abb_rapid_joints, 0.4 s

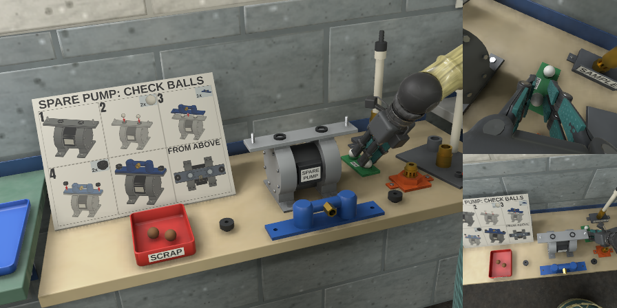R joints 122 33 57 131 62 54 98, 643 -3 847, 53 20 -82, 22 -97 -10, 23. Torso joints 485. Camera -312 551 1406, 87 -19 -45, -25 -96 -8
MoveAbsJ [121.7,32.6,56.7,130.9,62.3,54.4,97.8], vmax, fine, tool0;
g_MoveTo 23.4;
Set_torso [484.7];

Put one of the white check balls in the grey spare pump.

MoveAbsJ [125.7,33.4,58.9,130.5,69.4,54.9,93.1], vmax, fine, tool0;
g_MoveTo 14.4;
Set_torso [483.3];
